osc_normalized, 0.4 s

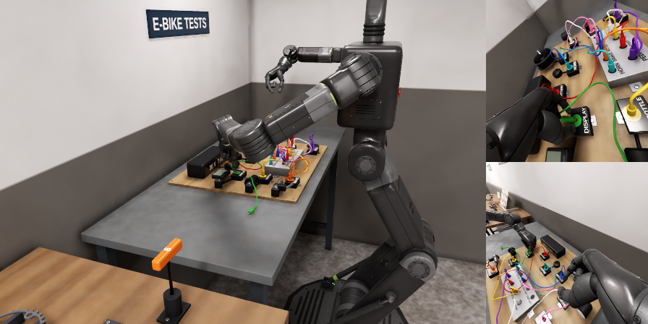R 430 -401 1113, -29 50 -82, 86 50 0, 10, tips 15 29 124, 15 65 125, 6 43 74, -10 40 66, -21 39 59. L 468 26 880, -6 -2 -100, -36 93 0, 9, tips 14 -30 124, 21 -66 126, 6 -43 77, -10 -40 66, -21 -39 60. Base. Camera -79 1299 1421, 35 -87 -35, -93 -37 -2

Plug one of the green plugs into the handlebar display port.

[0.000, 0.000, 0.000, 0.000, 0.000, 0.000, 0.79, 0.000, 0.000, 0.000, 0.000, 0.000, 0.000, 0.000, 0.000, 0.000, 0.000, 0.000, 0.000, 0.000, 0.000, 0.000, 0.031, -0.005, -0.012, 0.104, -0.268, 0.000, 0.80, 0.000, 0.000, 0.000, 0.000, 0.000, 0.000, 0.000, 0.000, 0.000, 0.000, 0.000, 0.000, 0.000, 0.000, 0.000, 0.000, 0.000, 0.000]
